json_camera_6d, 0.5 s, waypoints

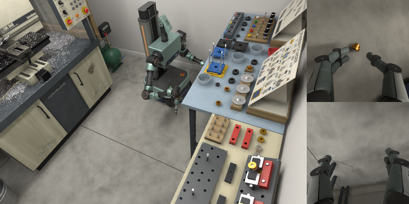R 255 62 1988, 25 68 69, 60 -67 44, 126, tips 0 -75 146, 12 74 147, -12 74 147. L 657 -197 2471, 19 94 29, -78 32 -54, 41, tips 0 30 145, 12 -29 147, -12 -29 147. Base. Camera 1866, -15 -66 -74
{"right": {"position": [0.255, 0.062, 1.988], "rotation": [-0.756, -0.303, 0.580, 0.603, -0.667, 0.438], "gripper": 0.126, "thumb": [0.000, -0.075, 0.146], "index": [0.012, 0.074, 0.147], "middle": [-0.012, 0.074, 0.147]}, "left": {"position": [0.657, -0.197, 2.471], "rotation": [0.602, 0.123, -0.789, -0.777, 0.322, -0.542], "gripper": 0.041, "thumb": [0.000, 0.030, 0.145], "index": [0.012, -0.029, 0.147], "middle": [-0.012, -0.029, 0.147]}, "base": [0.000, 0.000, 0.000]}

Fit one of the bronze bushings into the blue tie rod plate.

{"right": {"position": [0.255, 0.062, 1.988], "rotation": [-0.756, -0.303, 0.580, 0.603, -0.666, 0.439], "gripper": 0.126, "thumb": [0.000, -0.075, 0.146], "index": [0.012, 0.074, 0.147], "middle": [-0.012, 0.074, 0.147]}, "left": {"position": [0.657, -0.195, 2.489], "rotation": [0.094, -0.140, -0.986, -0.975, 0.187, -0.119], "gripper": 0.042, "thumb": [0.000, 0.030, 0.145], "index": [0.012, -0.028, 0.147], "middle": [-0.012, -0.029, 0.147]}, "base": [0.000, 0.000, 0.000]}
